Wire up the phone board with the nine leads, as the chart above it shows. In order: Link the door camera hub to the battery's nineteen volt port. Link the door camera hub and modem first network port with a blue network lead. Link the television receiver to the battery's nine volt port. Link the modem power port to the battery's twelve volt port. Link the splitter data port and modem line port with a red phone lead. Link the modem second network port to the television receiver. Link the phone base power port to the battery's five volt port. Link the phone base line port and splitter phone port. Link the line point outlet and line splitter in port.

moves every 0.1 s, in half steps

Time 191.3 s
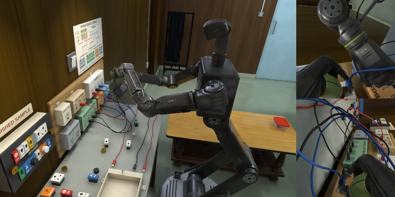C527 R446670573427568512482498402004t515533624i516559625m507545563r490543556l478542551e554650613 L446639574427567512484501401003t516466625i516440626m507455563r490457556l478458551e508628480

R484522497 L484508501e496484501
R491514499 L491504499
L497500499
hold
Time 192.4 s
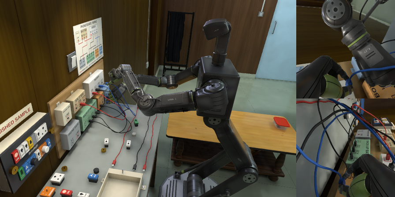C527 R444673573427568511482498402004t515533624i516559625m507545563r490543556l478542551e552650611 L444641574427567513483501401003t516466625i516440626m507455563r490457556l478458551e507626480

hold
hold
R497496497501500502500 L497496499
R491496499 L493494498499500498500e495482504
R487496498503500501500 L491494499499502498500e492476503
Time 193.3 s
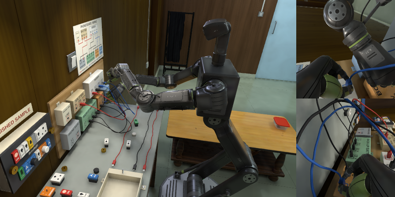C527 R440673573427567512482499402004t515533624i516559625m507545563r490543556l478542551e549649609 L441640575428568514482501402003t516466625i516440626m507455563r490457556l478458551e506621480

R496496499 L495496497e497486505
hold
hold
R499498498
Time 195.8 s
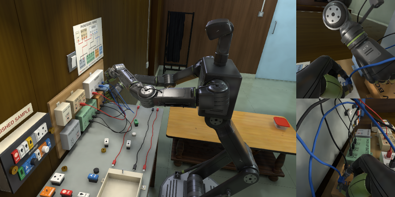C527 R437673574425565509487499401003t519534623i517559625m507545563r490543556l478542551e545647606 L438640575428567517477501403002t517464624i516439626m507455563r490457556l478458551e505615481

R490500501t498518494i502481493 L489504493t499482493i504523491
R494502500t497516495i500482493 L492502494t499484494i503521492
R496500499t497515495i501484494 L496502495t497485495i499520492
R497498499500500500500t499511497i502488496 L503504495t496489497i496515495
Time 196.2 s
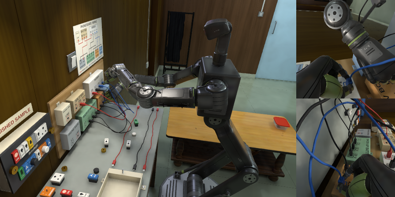C527 R437673574425565509487499401004t518534624i516559625m507545562r490543556l478542551e546648607 L438640575428567517478501402003t517465624i517440626m507455563r490457556l478458551e504615480

R497498499t500504499i501496499 Lt500496499i502505499
Rt501499500i500501500 Lt503500500i506499501
Rt501497500i500503500 Lt503502499i505497500
R499498498t500496500i499505500 Lt501505500i503496500
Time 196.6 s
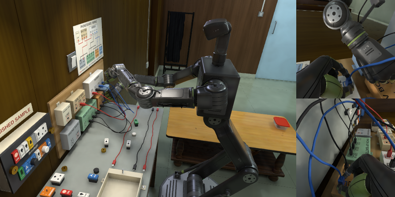C527 R436673574425565509487499401007t519531624i516562625m507545562r490543556l478542551e546647607 L437640575427567517478501402006t519467624i522436627m507455563r490457556l478458551e504615480

Rt498490500i500510500m500499505r500498504l500498504 Lt498511500i499490499m500501505r500502504l500501503
Rt497493500i499508500m500499504r500499504l500499503 Li497491498m500502507
Rt497495500m500499509r500498507l501498506 Lt497506500i495495499m500502507r500502507l501502506
Rm500499507l500499503 Li496500500m499500506l500501503
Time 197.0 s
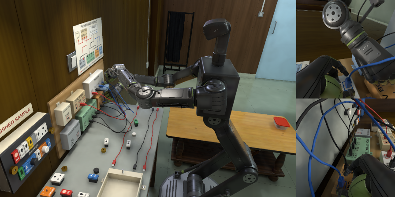C527 R437673574425565509487499401019t516523624i515570625m507543569r490541562l479540555e547648607 L437641574427567516478500402019t516477624i518428625m507458570r490460561l478460555e504615480

Rm499500506r500500504l500500503 Li496502500m499499505r500500504
Rt499500500r500500502l500500502 Lt499500500r500500502l500500502
Rm500501502r500500502 Lr500500502
Lr500500502
Rr500500501l500500501 Ll501500502
Rr500500501
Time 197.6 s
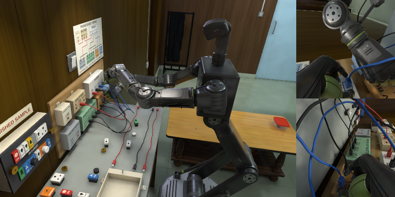C527 R437673574425565509487499401019t515523624i515571625m507544574r490541565l478540558e547648607 L437641575427567516478500402019t515477624i516429625m506457574r490460565l478461558e504615480

R503498497501500502500t500499500l500499501
R508500497502502512500t500504500i501495499m500500499r499500500
R514502497504504524500t500503500i500496500m499500500
R518502496503506528500i500497500
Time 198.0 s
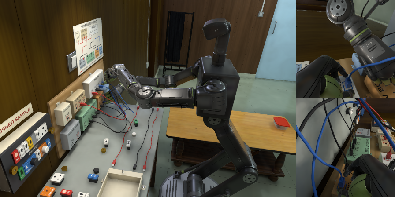C527 R438673574420558511486499401015t515525624i515568625m506544573r490540566l478539559e551651608 L437641574427567516478500402019t515477624i516429625m506457574r490460566l479461559e504615480

R518502496504506530500m500500501
R515502495504506530500t500503499i500497499m501500500r501500500l501500500
R515504495503506528500t500499500i499500500m500500501
Rt500502500i500496500m500500499
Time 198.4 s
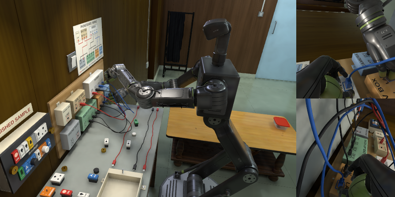C527 R441674574410540516482498402013t516527623i515566625m507544574r490540566l479539559e559658609 L437641574427567516478500402019t515477624i516429625m506457574r490460566l479461559e504615480

R505498496502500506500t500506499i501493499m500500497r500500497l500501498
Rt501510498i502489497l501500497
Rt499502501i500497501m500500502r500500501l500500501
Rt499499502i499503502
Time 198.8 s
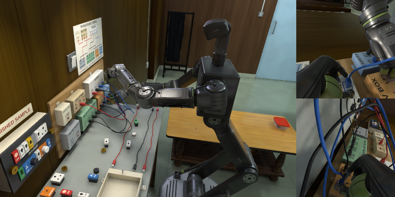C527 R441674573409537516482498402003t516534623i516559623m507544571r490540563l479539557e560659609 L437641574427567516478500402019t515477624i516429625m506457574r490460566l479461559e504615480

Rt499499502i499507502
Rt500504500
Rt500506500
Rt500506500
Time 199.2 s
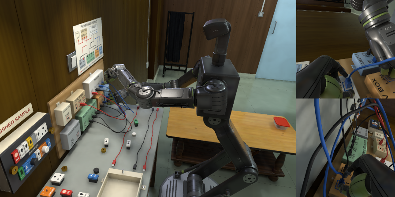C527 R441674574409537516482498402005t515534625i515565626m506544575r490540566l479539560e560659609 L437641575427567516478500402019t515477624i516429625m506457574r490460566l479461559e504615480

Rt500502499i500497499
Rt501505498i501492498m500500498r500500499l500500499
Rt501506498i501491498m500500497r500500497l500500497
Rm500500497l501500497
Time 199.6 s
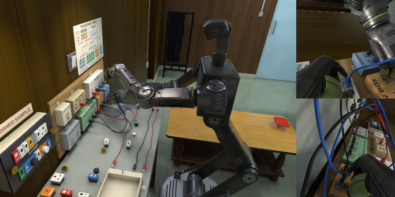C527 R441674574409537516482498402000t516537624i516560625m507544573r490540565l479539559e560659609 L437641575427567516478500402019t515477624i516429625m506457574r490460566l479461559e504615480

Rt500505498m500500497r500500497
R498498501t500505498i500496499m500500497r500500497l501501498
Rt500506498i501495499m500500497l500500498
R496496501t500506498i501495498m500500497r499500497l500500498
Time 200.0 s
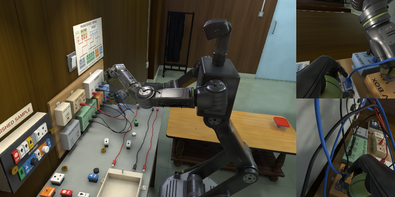C527 R441674573409537516482498402000t516540623i516557624m507544569r491540561l479539555e560658609 L437640574427567516478500402019t515477624i516429625m506457574r490460566l479461559e504615480

R494496502t500507498i501494498m500500497r499500497l500500498
Rt500507498i501493498m500500497l500501498
R493498504m500500497r500501497l500501498
Rm500500497l500501498
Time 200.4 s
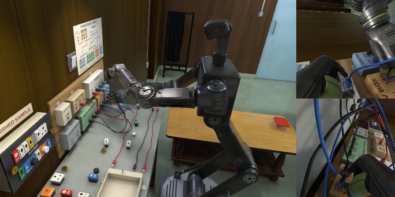C527 R441674573409538516482498402000t516541623i517557624m507544565r490541558l478540553e560658609 L437640574427567516478500402019t515477624i516429625m506457574r490460566l479461559e505615480

hold
R492496503
Rt500507498m500501499r500501499l500501499
Rt500509497i501491497
R493496504501502502500t500510496i501490496r500502499
R492496507
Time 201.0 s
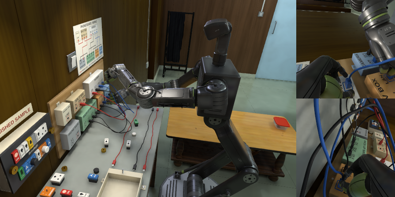C527 R441674574409538516482498402000t516541623i516557624m507545563r490542556l478542551e560658609 L437640574427567516478500402019t515477624i516429625m506457574r490460566l479461559e505615480

R491496509
R489496510
R485496511
R483496512
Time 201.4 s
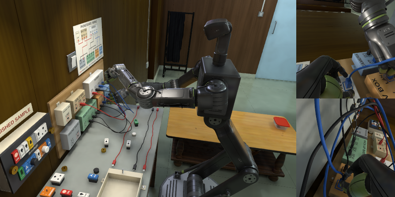C527 R441674574409538515483498402000t516541623i516557624m507545563r490543556l478542551e559658609 L438640574427567517478500402019t515477624i516429625m506457574r490460566l479461559e505615480

R481496513
R477496514
hold
hold
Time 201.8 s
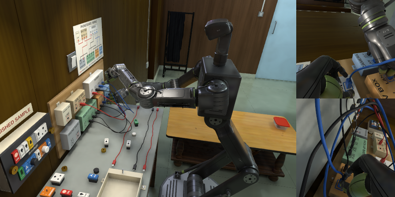C527 R440674574409538515483498401000t516541623i516557624m507545563r490543556l478542551e559657609 L438640574427567517478500402019t515477624i516429625m506457574r490460566l479461559e505615480

hold
R488496508
R498496501
R500496500t500503499i501495499m500500502r500499502l500499501
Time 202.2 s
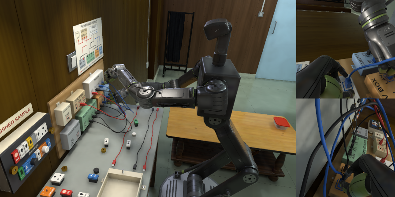C527 R441674574409537516482498402000t516541623i516557624m507545563r490543556l478542551e559658609 L437641575428567516478500402019t515477624i516429625m506457574r490460566l479461559e505615480

Rt500491501i500505501m500499507r500499504l501499503
R498496501t499483501i499513501m500499506r500497507l501498507
Rt499482501i498514501m499499508r500498508l501499505
Rt499489501i498514501l500499502
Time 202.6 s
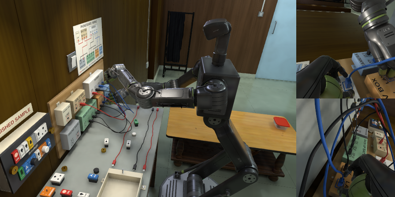C527 R440674574409537516482498402016t515525624i515569625m506543572r490540564l479540557e559658609 L437641575427567516478500402019t515477624i516429625m506457574r490460566l479461559e504615480

Ri499504500r500500502l500500502
Rm500500502r500500501
Ri500498500
Rl500500501
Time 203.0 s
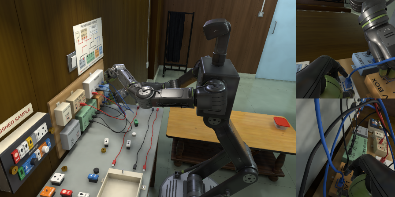C527 R440674574409537516481498402019t515523624i515571625m506543574r490540566l478540558e560658609 L437641574427567516478500402019t515477624i516429625m506457574r490460566l479461559e504615480

hold
hold
R503496497l501500501 L505496496
R508492497 L509492497
R516486497 L519484494
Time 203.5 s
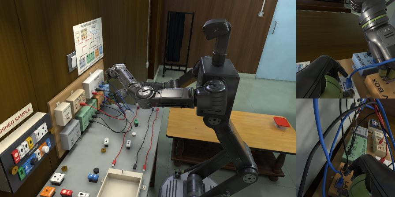C527 R441673574409537516481498402019t515523624i515571625m506543574r490540566l479539560e560658609 L438640574427567516478500402019t515477624i516429625m506457574r490460566l479461559e504615479

R524480496 L528478491
R532470496 L543474484
R540464499500502500500 L556472473500498500500
R551460506499504498500 L566474459500494500500
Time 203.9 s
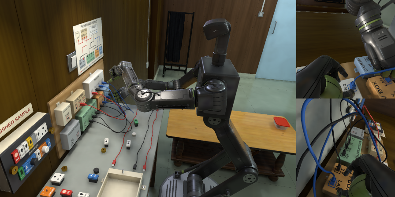C527 R448667574409537517481498402019t515523624i515571625m506543574r490540566l479539560e565659612 L448634570427567516479501402019t515477624i516429625m506457574r490460566l479461559e503615472

R558460515497508499500 L573478448500492500500
R561462524497512499500 L574488437500488500500
R561468530497516497500t500501500 L571496428499484498500
R557478532497520497500t501506499i501495499m500500499r500500499l500500499e546524493 L563506422499480498500
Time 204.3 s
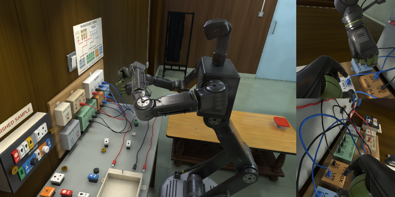C527 R461660580411539525471496404019t515523624i515570625m506543574r490540566l479539560e575661616 L463632557426566509489501401019t515477624i516429625m506457574r490460566l479461559e503618458

R552488531496526495500t500501500i500501500m500501500r499500500l500499500 L554514417499478498500
R549496528494528496500t500505499i500496499 L547524413499476498500
R545500527494530496500t500499500i500502500r500500501 L542528410500472500500
R545504527494532496500t500503500i500497500r500501500 L542530410498472501500e518518446
